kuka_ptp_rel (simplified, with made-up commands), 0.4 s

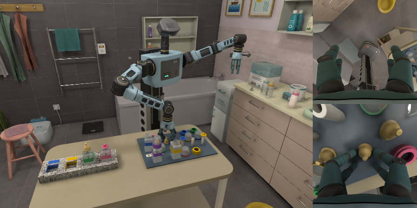R joints 81 69 -112 118 -108 66 18, 376 -278 26, 0 0 -100, -81 -58 0, 37, tips 18 -27 131, 19 27 131, -19 26 131, -19 -27 131. L joints 130 70 -106 99 -73 109 -29, 428 365 369, 0 0 -100, 52 -86 0, 112, tips 19 66 131, 19 -66 131, -19 -66 131, -19 66 131. Torso joints 723. Base. Camera 1119 -1019 757, -68 60 -42, 66 75 0

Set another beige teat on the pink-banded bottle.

R: GRIP(25.8)
R: SET_thumb({thumb_x 0.0, thumb_y 5.4, thumb_z 0.0})
R: SET_index({index_x 0.0, index_y -5.3, index_z 0.0})
R: SET_middle({middle_x 0.0, middle_y -5.9, middle_z 0.2})
R: SET_ring({ring_x 0.0, ring_y 5.2, ring_z 0.5})
